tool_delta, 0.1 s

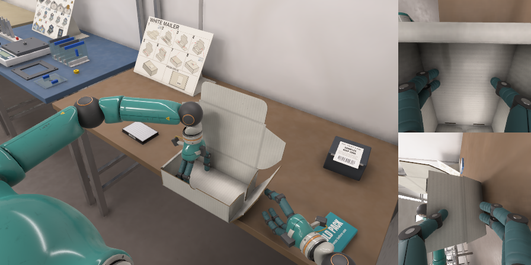R 200 649 530, -44 18 88, 15 98 -12, 58, tips 0 -40 145, 12 36 146, -12 35 146. L 0 707 691, 8 99 -9, 61 2 79, 95, tips 0 57 145, 12 -55 147, -12 -54 146. Base. Camera 1577, 1 60 80, 100 -1 0

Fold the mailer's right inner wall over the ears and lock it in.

R522491531508499504511t500492500i500505500m500505500 L501498508501500501485t500492501i500501500m500499501 B500500500
